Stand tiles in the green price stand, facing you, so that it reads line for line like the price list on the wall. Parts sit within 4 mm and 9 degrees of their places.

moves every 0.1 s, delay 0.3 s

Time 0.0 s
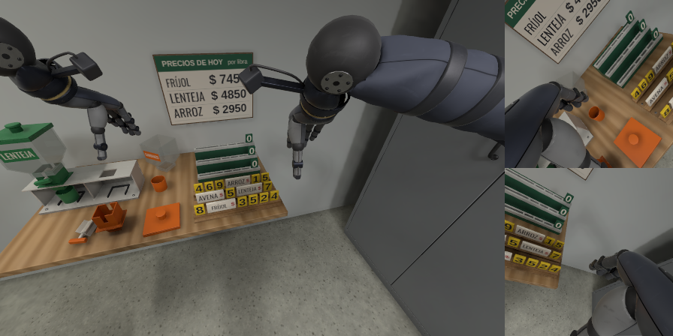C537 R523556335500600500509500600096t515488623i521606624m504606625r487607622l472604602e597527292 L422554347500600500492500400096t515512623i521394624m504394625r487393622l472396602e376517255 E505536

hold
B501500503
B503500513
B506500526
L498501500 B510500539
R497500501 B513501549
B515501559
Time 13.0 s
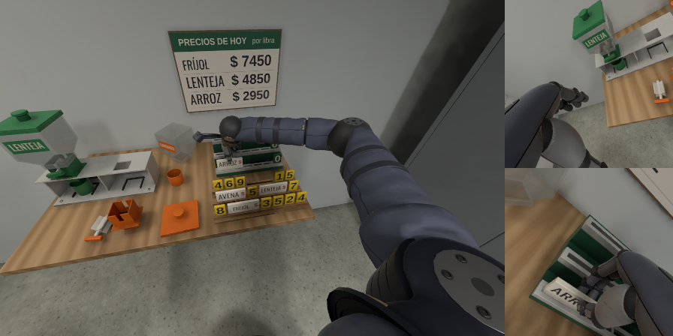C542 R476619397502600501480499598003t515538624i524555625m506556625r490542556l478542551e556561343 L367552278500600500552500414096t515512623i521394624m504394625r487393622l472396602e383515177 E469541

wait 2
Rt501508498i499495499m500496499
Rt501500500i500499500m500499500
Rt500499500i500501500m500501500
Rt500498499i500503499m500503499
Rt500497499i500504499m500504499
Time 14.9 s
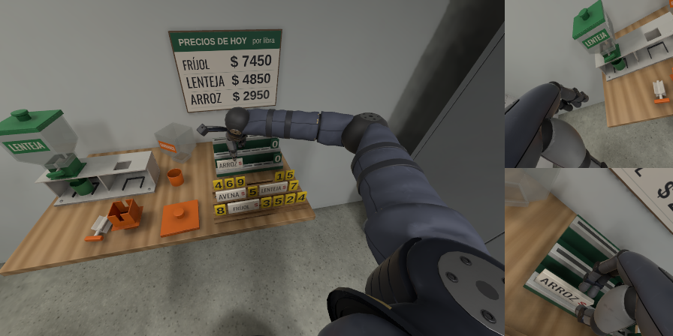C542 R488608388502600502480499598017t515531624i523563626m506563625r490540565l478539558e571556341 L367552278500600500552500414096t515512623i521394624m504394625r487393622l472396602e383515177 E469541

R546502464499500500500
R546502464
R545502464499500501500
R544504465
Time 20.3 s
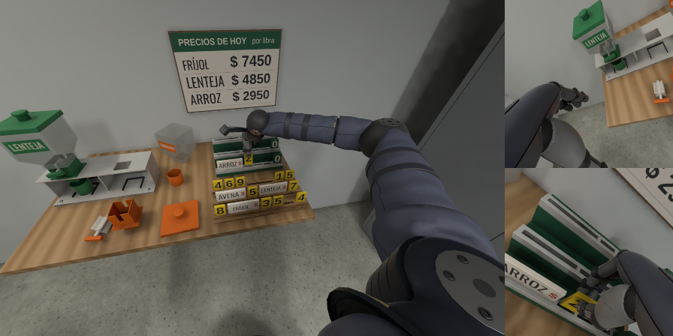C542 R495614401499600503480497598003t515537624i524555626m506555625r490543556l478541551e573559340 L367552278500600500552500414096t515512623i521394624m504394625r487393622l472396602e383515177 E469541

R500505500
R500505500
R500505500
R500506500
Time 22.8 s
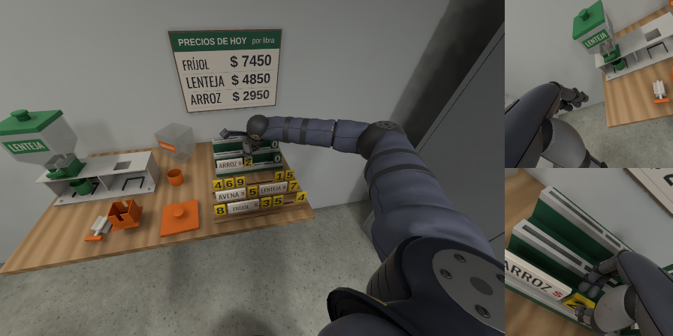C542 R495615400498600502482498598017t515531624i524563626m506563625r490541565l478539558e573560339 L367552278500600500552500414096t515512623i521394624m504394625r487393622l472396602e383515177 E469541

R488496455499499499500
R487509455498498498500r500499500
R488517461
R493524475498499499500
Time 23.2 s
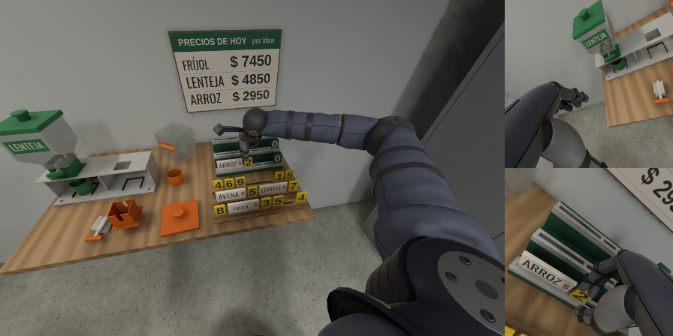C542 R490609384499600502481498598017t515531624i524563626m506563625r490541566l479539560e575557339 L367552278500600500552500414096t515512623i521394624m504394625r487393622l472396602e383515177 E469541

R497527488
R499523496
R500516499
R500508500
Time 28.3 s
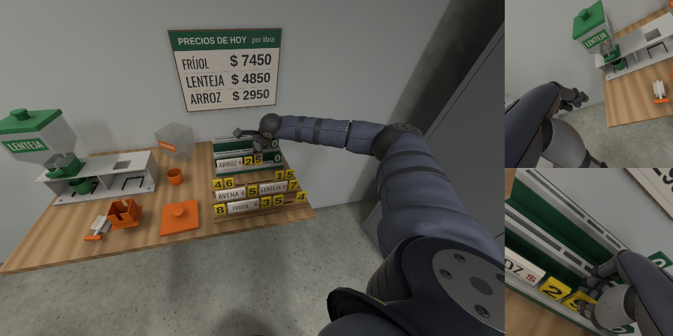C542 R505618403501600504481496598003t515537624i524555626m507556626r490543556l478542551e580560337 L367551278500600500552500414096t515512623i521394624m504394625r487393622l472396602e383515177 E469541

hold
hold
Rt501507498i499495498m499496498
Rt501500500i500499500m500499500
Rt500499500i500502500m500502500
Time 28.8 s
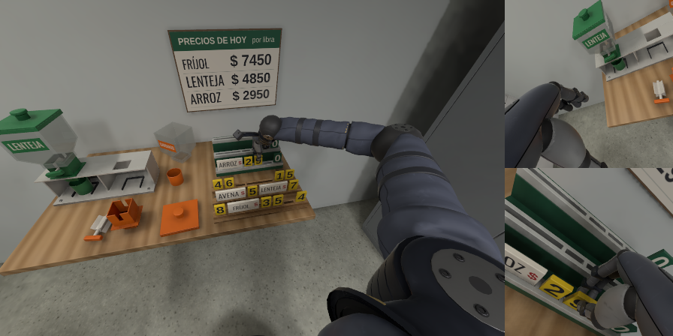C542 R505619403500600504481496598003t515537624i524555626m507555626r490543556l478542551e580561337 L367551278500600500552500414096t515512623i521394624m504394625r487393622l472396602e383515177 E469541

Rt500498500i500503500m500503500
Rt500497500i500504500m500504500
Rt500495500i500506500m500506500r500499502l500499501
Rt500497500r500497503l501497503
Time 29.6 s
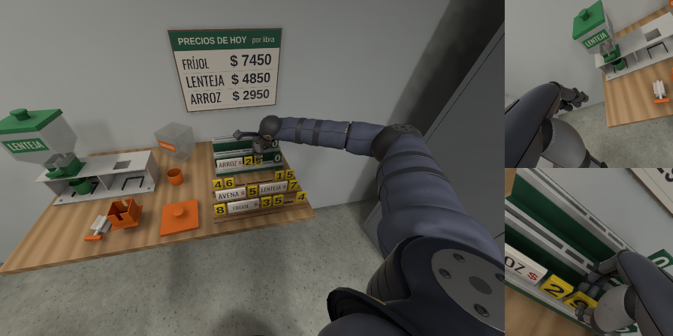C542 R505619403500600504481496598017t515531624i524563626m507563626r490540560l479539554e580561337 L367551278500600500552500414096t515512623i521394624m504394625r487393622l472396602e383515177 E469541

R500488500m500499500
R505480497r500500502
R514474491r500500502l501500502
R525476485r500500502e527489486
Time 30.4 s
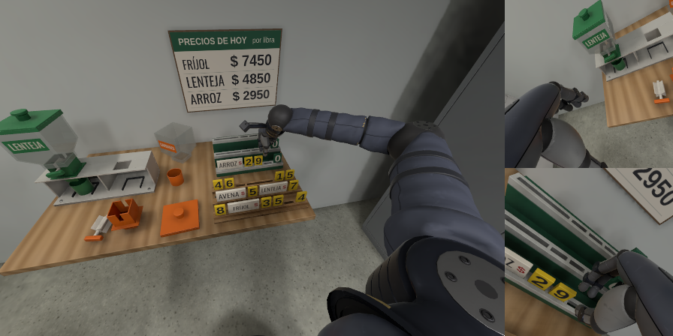C542 R515609397500600504481496598017t515531624i524563626m507562626r490540566l479539560e590557331 L367552278500600500552500414096t515512623i521394624m504394625r487393622l472396602e383515177 E469541

R536513478497499500500
R526520484
R514525492
R505524497
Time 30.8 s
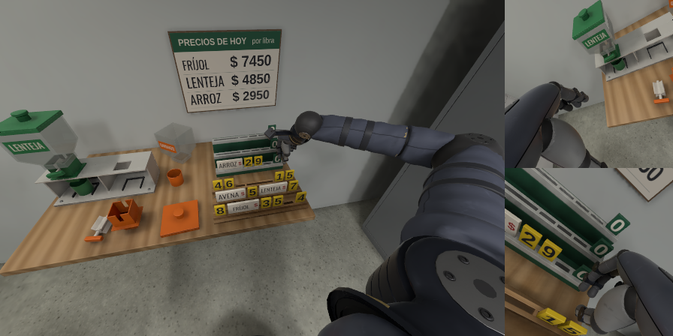C542 R532612387500600501480499598017t515531624i524563626m507562626r490540566l478539560e605558319 L367552278500600500552500414096t515512623i521394624m504394625r487393622l472396602e383516177 E469541

R501519499
R500511500
R500504500
hold
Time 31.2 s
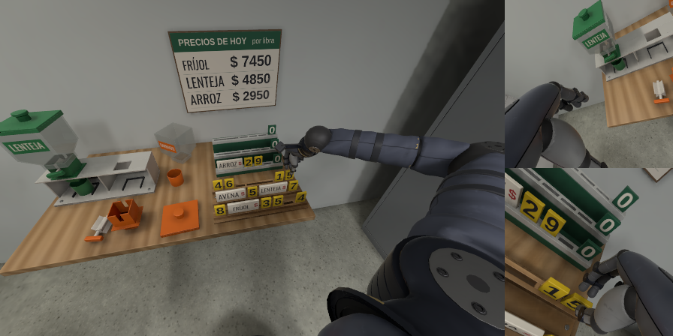C542 R536621384500600500479500598017t515531624i524563626m507562626r490540566l478539560e608559316 L367552278500600500552500414096t515512623i521394624m504394625r487393622l472396602e383515177 E469541

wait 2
Rt500505500i500494500m500494500
hold
Rt500505500i500493500m500494500
Rt500505500i500493500m500494500
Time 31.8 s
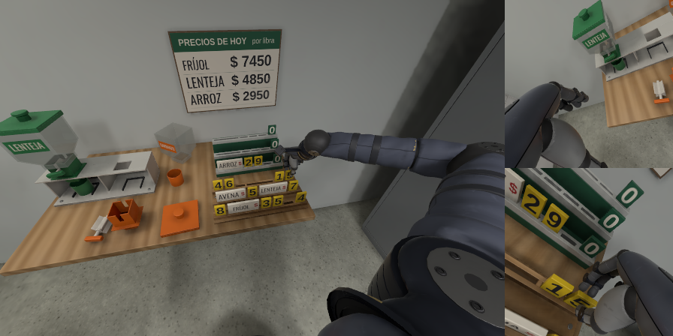C542 R536623384500600500479500598016t515531624i524563626m507562626r490540566l478539560e608559316 L367552278500600500552500414096t515512623i521394624m504394625r487393622l472396602e383515177 E469541

Rt500500499i500493500m500496500
Rt500507498i499497498m499497498r500500499l500500499
Rt501514495i498496497m499496496r500500497l501500497
Rt502519493i498495496m499494496
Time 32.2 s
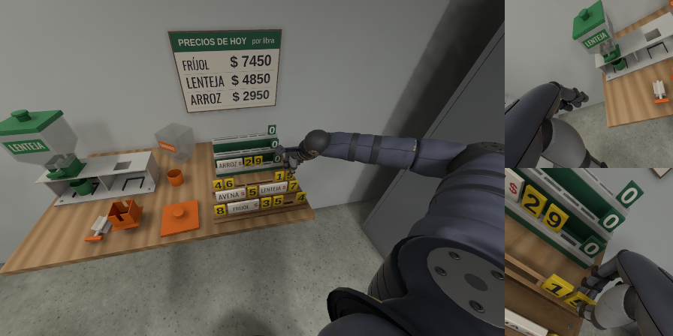C542 R536622384500600500479500598005t515535625i525555627m507555627r490540566l478539560e608559316 L367552278500600500552500414096t515512623i521394624m504394625r487393622l472396602e383515177 E469541

R500495500t502517494i498493497r500500497l501501497
R500485500t502515495i498491497m500492497r500500497
R500472500r500500497l501500498
R499459500r500500497l500500498
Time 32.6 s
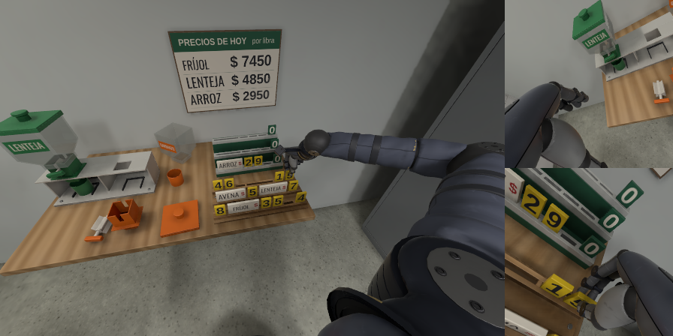C542 R536622384500600500479500598003t515537624i524556625m506555625r490540563l479539557e608559316 L367552278500600500552500414096t515512623i521394624m504394625r487393622l472396602e383515177 E469541

R494453506
R485455516501500501500i498492497m499492496r500501497l500500498
R474467527e474492525
R465483535501500500500l500501498e464491532
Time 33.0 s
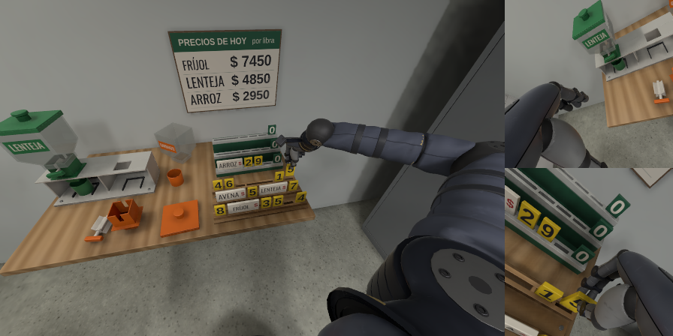C542 R535609385500600500479500598003t515537624i524555626m507555626r490540560l479540554e608557316 L367552278500600500552500414096t515512623i521394624m504394625r487393622l472396602e383515177 E469541

R463501537
R467517533501500500500r499501499
R477528523502500500500
R489534512r500501499l500501499
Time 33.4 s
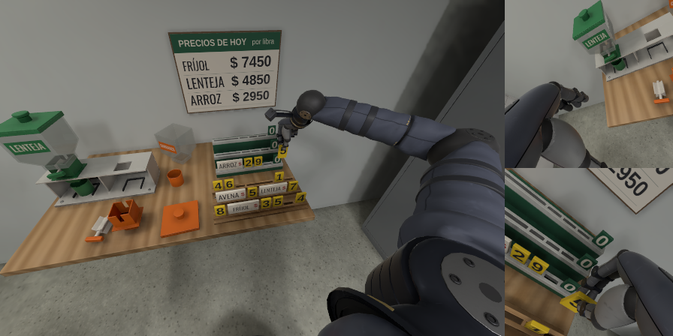C542 R524598397500600501479499598003t515537624i524555626m507555626r490541557l479540552e594555328 L367552278500600500552500414096t515512623i521394624m504394625r487393622l472396602e383516177 E469541

R498532504
R501524500
R500514499
hold
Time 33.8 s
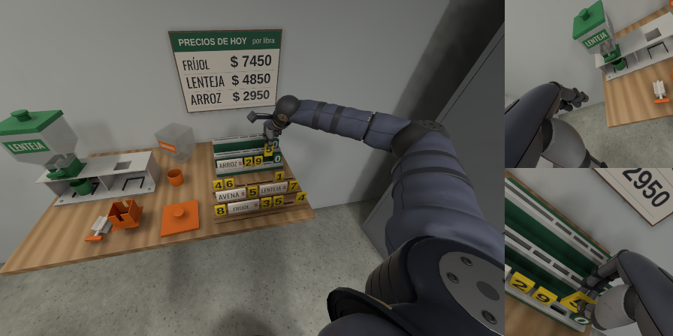C542 R515609405500600502479498598003t515537624i524555626m507555626r490542556l478541551e587558333 L367552278500600500552500414096t515512623i521394624m504394625r487393622l472396602e383516177 E469541

hold
hold
hold
R500501500
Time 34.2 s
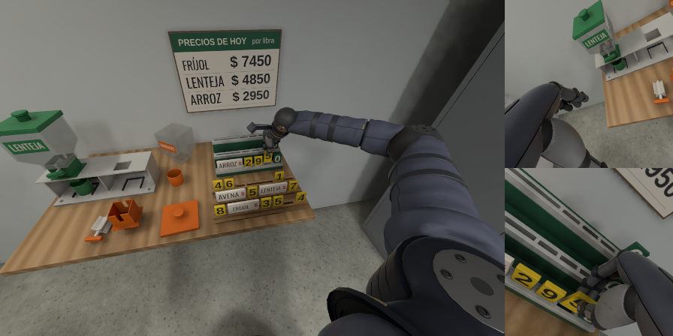C542 R515614405500600503479497598003t515537624i524555626m507555626r490542556l478542551e587559333 L367552278500600500552500414096t515512623i521394624m504394625r487393622l472396602e383515177 E469541

R500502500500499499500
R500503500
R500504499500499499500
R500505499
R500506500
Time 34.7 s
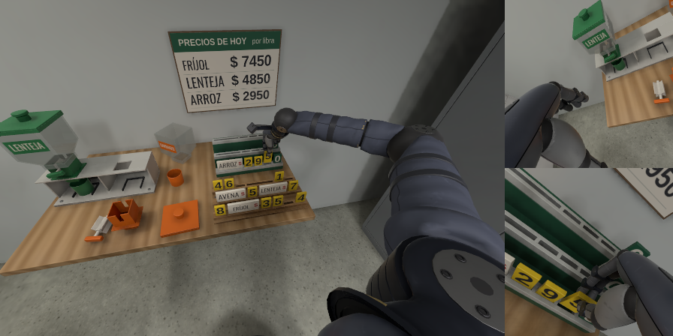C542 R515615405500600503478497598003t515537624i524555626m507555626r490542556l478542551e587559333 L367552278500600500552500414096t515512623i521394624m504394625r487393622l472396602e383515177 E469541

R500506501
R500505501
R500505500499500500500
R500505500
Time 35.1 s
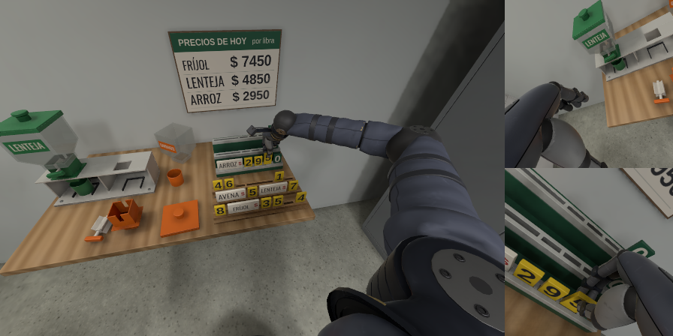C542 R515617405501600503478498597003t515537624i524555626m507555626r490542556l478542551e586560333 L367552278500600500552500414096t515512623i521394624m504394625r487393622l472396602e383515177 E469541

R500504500
R500502500
hold
hold
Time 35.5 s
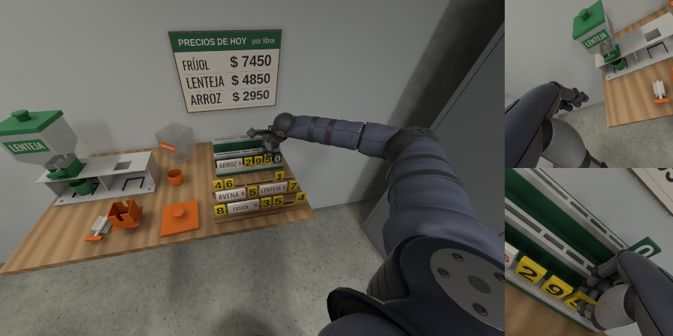C542 R515619405501600502478498597003t515537624i524555626m507555626r490542556l478542551e586561334 L367552278500600500552500414096t515512623i521394624m504394625r487393622l472396602e383515177 E469541

Rt501508498i499496499m499496498
Rt499500500i500499500m500499500
Rt500499500i500501500m500502500
Rt500498500i500503500m500503500
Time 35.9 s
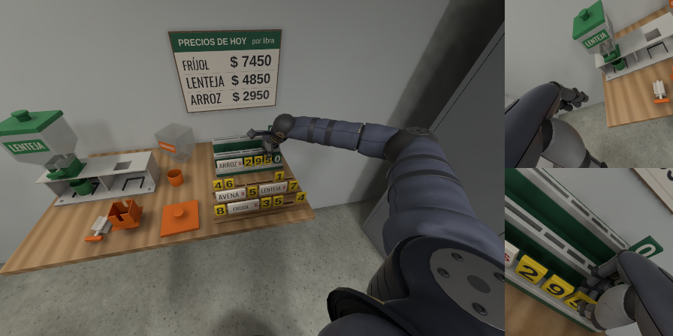C542 R515620405501600502478498598004t515537624i524555626m506555626r490542556l478542551e586561334 L367552278500600500552500414096t515512623i521394624m504394625r487393622l472396602e383515177 E469541

Rt500497500i500504500m500504500
Rt500495500i500506500m500506500r500499502l500499501
Rt500497500r500497503l501497503
Rr500499506l501498505
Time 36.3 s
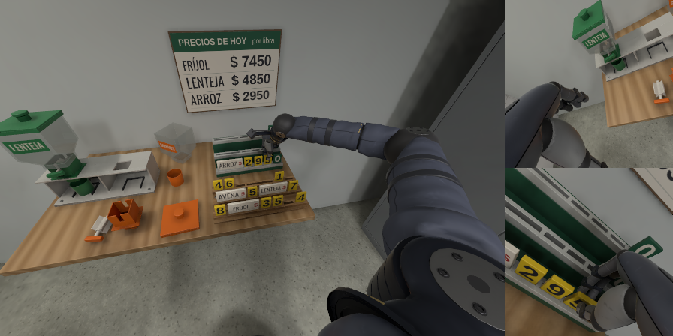C542 R515620405501600502478498598009t515534624i524558626m506558626r490542556l478542551e586561334 L367552278500600500552500414096t515512623i521394624m504394625r487393622l472396602e383515177 E469541

Rr500500504l500499503
Rr500499503l500500502
R500496500r500500502l500500502
R500488500r500500502
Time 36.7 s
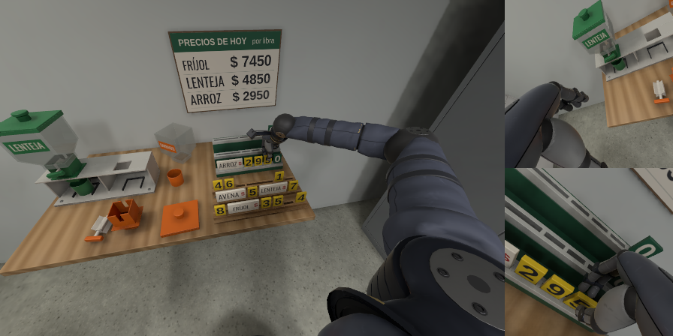C542 R515620405501600502478498598017t515531624i524563626m506563626r490540562l479539555e586561334 L367552278500600500552500414096t515512623i521394624m504394625r487393622l472396602e383515177 E469541

R500479493r500500502l501500502
R501472481r500500502
R502477467l500500502
R503489456r500501501
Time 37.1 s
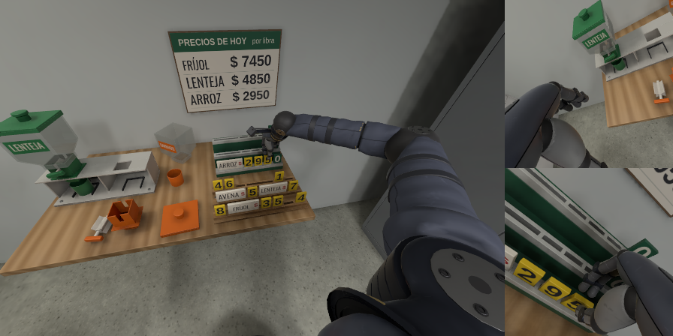C542 R515614403501600502478498598017t515531624i524563626m506563626r490540564l479539558e587560333 L367552278500600500552500414096t515512623i521394624m504394625r487393622l472396602e383515177 E469541

R504499449499501500500l500500501
R504502448498501501500
R503506450
R503512453498501500500
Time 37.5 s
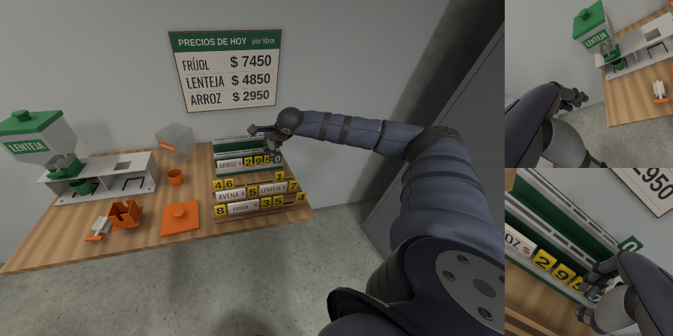C542 R517609384501600502479498598017t515531624i524563626m506563626r490540566l479539559e595558328 L367552278500600500552500414096t515512623i521394624m504394625r487393622l472396602e383515177 E469541

R502520464
R501526480
R500526493
R500520498
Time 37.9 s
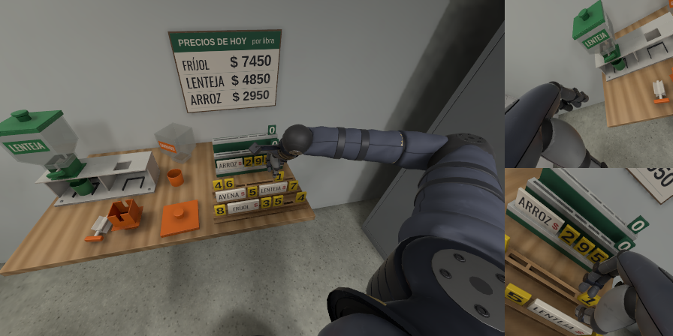C542 R518614368500600501480499598017t515531624i524563626m506563626r490541566l479539559e602559323 L367552278500600500552500414096t515512623i521394624m504394625r487393622l472396602e383516177 E469541

R500512499
R500505499
hold
hold
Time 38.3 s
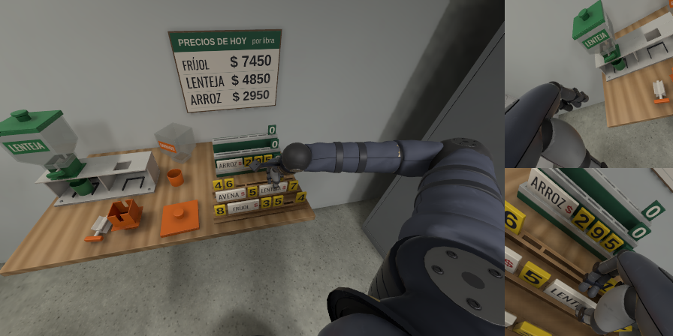C542 R518622366500600500480500598017t515531624i524563626m506563626r490541566l479539559e601561323 L367552278500600500552500414096t515512623i521394624m504394625r487393622l472396602e383515177 E469541

hold
Rt500505500i500493500m500494500
hold
Rt500505500i500492499m500494499
Rt500505500i500492499m500494499
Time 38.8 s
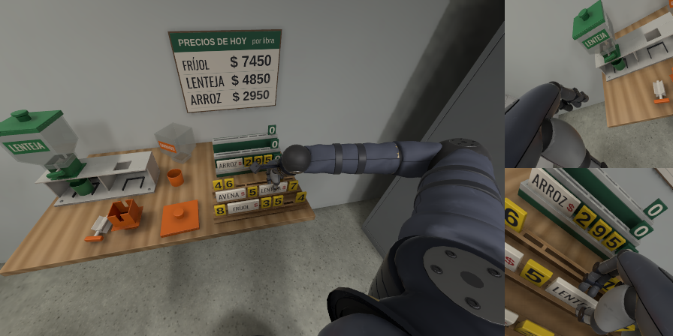C542 R518623366500600500480500598015t515532625i524561626m506562626r490541566l479539559e601561323 L367552278500600500552500414096t515512623i521394624m504394625r487393622l472396602e383515177 E469541

Rt500501500i500498500m500494500
Rt500503499i499497499m500499500
Rt501510497i498496498m499498498l500500499
Rt502516495i498493497m499496497r500500497l500500497
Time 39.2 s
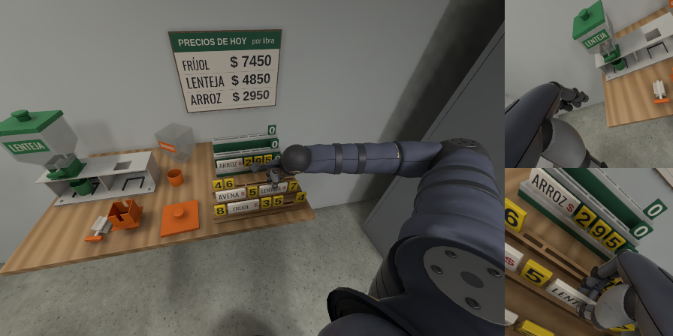C542 R518622366500600500480500598005t515534625i524554626m507554626r490541566l479539559e601561323 L367552278500600500552500414096t515512623i521394624m504394625r487393622l472396602e383516177 E469541

Rt502518493i498491496m499493496l501500497
Rt502517494r500500497
R500495500i498490496r499500497l501501498
R500486500i498490497l501501498e503494499
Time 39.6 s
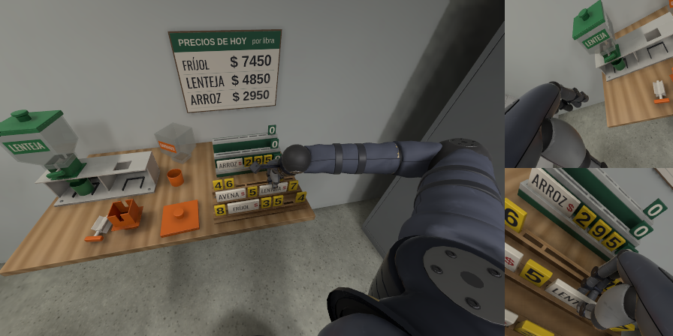C542 R518623366500600500480500598003t515537624i524555626m506555625r491541563l479539557e601561323 L367552278500600500552500414096t515512623i521394624m504394625r487393622l472396602e383516177 E469541

R500474500r500500497l500500498e503490499
R500462500l500500498
R496455504r500501497l500500498
R488454512
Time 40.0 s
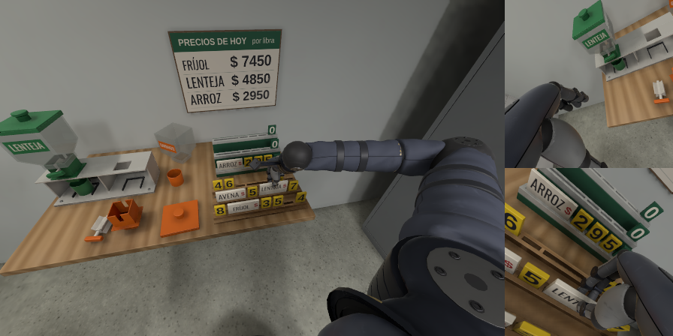C542 R518615366500600500480500598003t515536624i525554626m506555625r490540560l479540554e602559322 L367552278500600500552500414096t515512623i521394624m504394625r487393622l472396602e383515177 E469541

R478463521500500500500r500501498l500501498
R469477530
R463487536501500500500
R462492537r499501499l500501499
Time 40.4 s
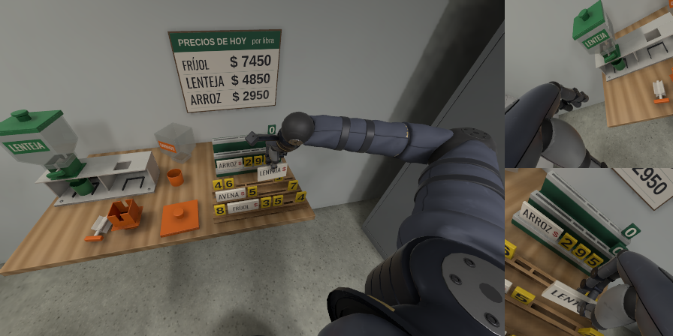C542 R513599371500600500480500598003t515536624i525554626m506555625r490541557l479540552e597555326 L367552278500600500552500414096t515512623i521394624m504394625r487393622l472396602e383515177 E469541

R462493537e460494521
R462494537
R462493537502500501500
R462494537
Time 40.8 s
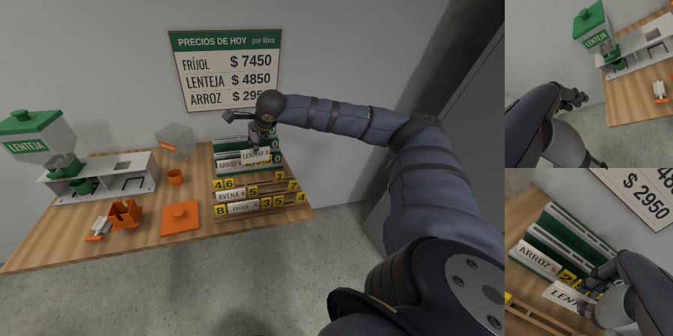C542 R497594386500600500480500598003t515536624i525554626m506555625r490542556l478541551e580553337 L367552278500600500552500414096t515512623i521394624m504394625r487393622l472396602e383515177 E469541

R463499537
R465506534502500500500
R473516527
R485525516
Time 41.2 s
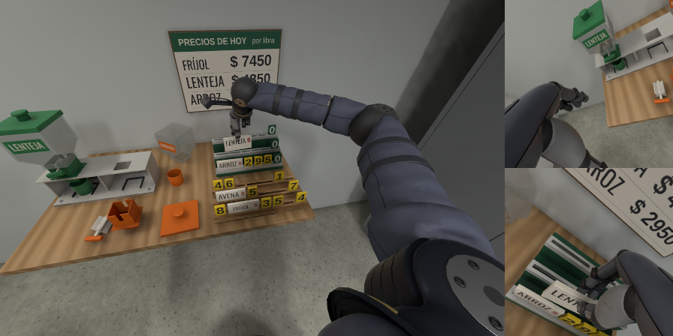C542 R481592402499600501479499598003t514536624i525554626m506555625r490542556l478542551e560552343 L367552278500600500552500414096t515512623i521394624m504394625r487393622l472396602e383515177 E469541

R495527507
R500521503
R501513501
R500505500
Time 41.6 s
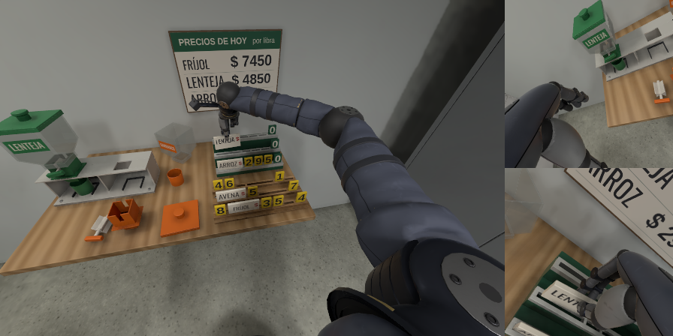C542 R473602409500600502479498598003t514536624i525554626m506555625r490542556l478542551e549555344 L367552278500600500552500414096t515512623i521394624m504394625r487393622l472396602e383515177 E469541

hold
hold
hold
R501500500500502501500
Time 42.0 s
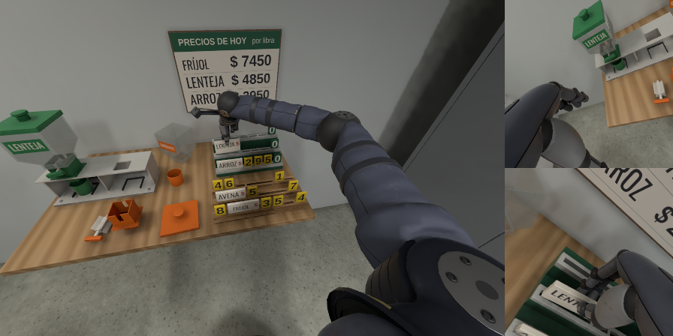C542 R473604410499600503480497598003t514536624i525554626m506555625r490542556l478542551e549557344 L367552278500600500552500414096t515512623i521394624m504394625r487393622l472396602e383515177 E469541

R501501500500505502500
R500503500500505502500
R500504500
R500505500499501500500i497490496r500501500
R501505500
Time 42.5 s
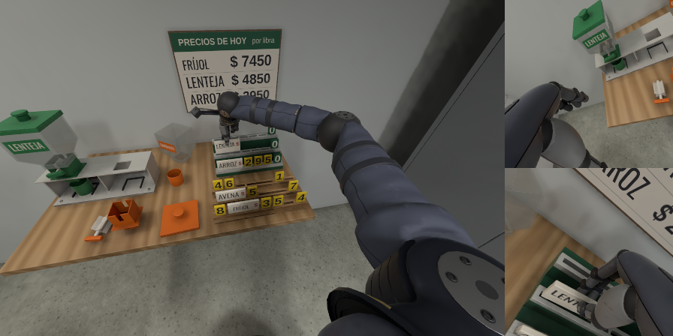C542 R473605410497600503484497599003t514536624i525554626m506555625r490542556l478542551e549557344 L367552278500600500552500414096t515512623i521394624m504394625r487393622l472396602e383515177 E469541

R500506500
R500506500
R500505500
R500505500
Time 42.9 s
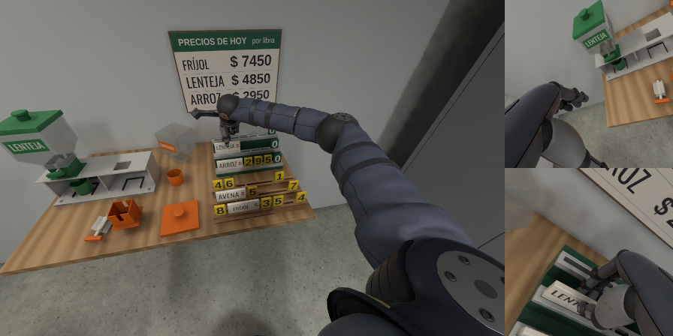C542 R473607410497600502485498599003t514536624i524553626m506555625r490543556l478542551e549558344 L367552278500600500552500414096t515512623i521394624m504394625r487393622l472396602e383515177 E469541

R500504500
hold
hold
hold
